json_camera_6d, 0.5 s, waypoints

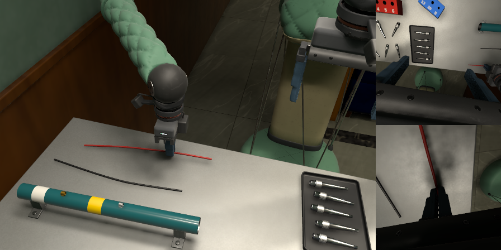R -45 65 905, -1 76 65, 19 -64 75, 4. L 228 -37 539, 0 76 65, -93 -24 28, 110. Camera 1515, 1 -76 -65
{"right": {"position": [-0.045, 0.065, 0.905], "rotation": [-0.982, -0.127, 0.140, 0.189, -0.640, 0.745], "gripper": 0.004}, "left": {"position": [0.228, -0.037, 0.539], "rotation": [-0.372, 0.605, -0.704, -0.928, -0.244, 0.281], "gripper": 0.110}}

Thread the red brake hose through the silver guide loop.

{"right": {"position": [-0.069, 0.012, 0.834], "rotation": [-0.980, -0.134, 0.144, 0.197, -0.638, 0.745], "gripper": 0.000}, "left": {"position": [0.228, -0.037, 0.539], "rotation": [-0.372, 0.604, -0.704, -0.928, -0.244, 0.281], "gripper": 0.110}}
